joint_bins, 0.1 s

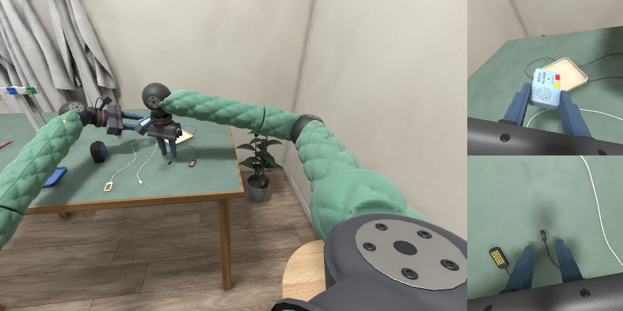R joints 73 55 -65 108 -97 103 -68, 749 -316 41, 0 0 -100, 88 48 0, 31. L joints 70 0 -53 59 -76 64 -88, 933 -301 103, -11 -91 -39, -81 31 -50, 39. Torso joints 479. Camera 129 -65 457, 61 -56 -56, -68 -73 0

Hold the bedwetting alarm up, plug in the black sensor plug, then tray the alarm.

128 128 128 128 128 128 128 71 128 128 128 128 128 128 128 68 128
